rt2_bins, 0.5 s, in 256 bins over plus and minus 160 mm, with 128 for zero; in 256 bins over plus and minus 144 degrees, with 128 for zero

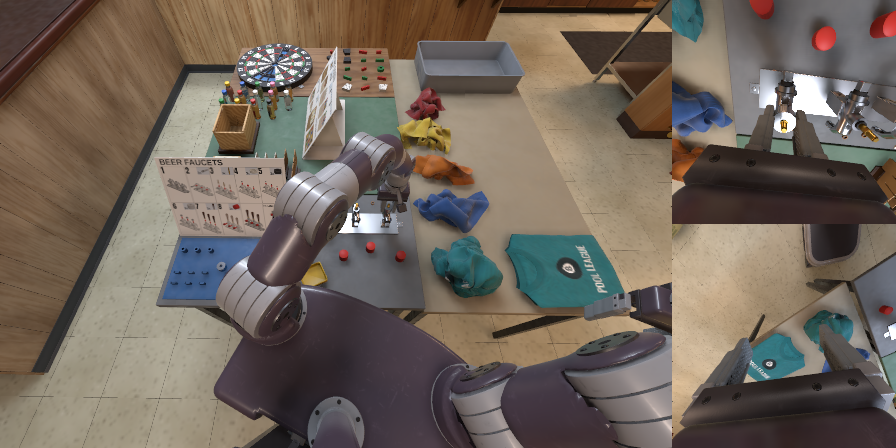R 323 -434 360, 0 0 -100, 0 100 0, 94. L 554 84 120, 1 0 -100, -36 93 0, 29. Base. Head 25 60. Camera 4 26 918, 45 21 -87, 42 -91 0

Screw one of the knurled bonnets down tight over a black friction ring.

0 128 128 128 128 128 128 0 128 128 124 128 128 128 196 128 128 128 128 128
